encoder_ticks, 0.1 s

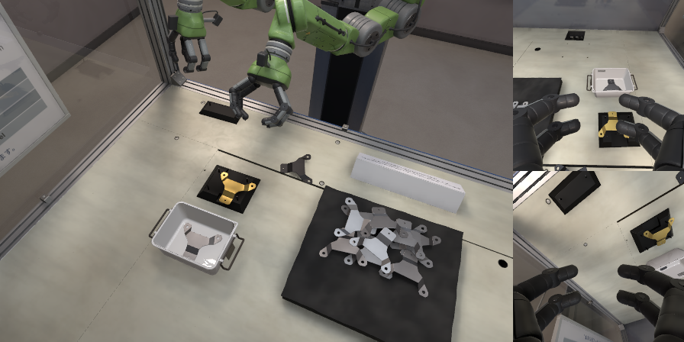R joints 8 19 83 29 115 151 48, 617 -283 258, 29 -8 -95, 48 88 7, 47, tips 18 -32 133, 18 31 131, -18 31 131, -18 -31 131. L joints -25 26 55 46 131 94 -98, 742 -20 272, 79 0 -61, 0 -100 0, 46, tips 18 32 133, 18 -31 131, -18 -31 131, -18 31 131. Torso joints 677. Camera 1228 249 824, -53 -29 -80, -45 89 -3
2139,2267,2994,2377,3361,3761,2591,47,18,-32,133,18,31,131,-18,31,131,-18,-31,131,1760,2340,2679,2574,3544,3118,933,46,18,32,133,18,-31,131,-18,-31,131,-18,31,131,677

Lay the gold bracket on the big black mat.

2161,2255,2985,2425,3373,3751,2626,42,18,-35,136,18,32,131,-18,32,131,-18,-32,131,1719,2372,2596,2584,3529,2964,1051,42,18,35,136,18,-32,131,-18,-32,131,-18,31,130,677
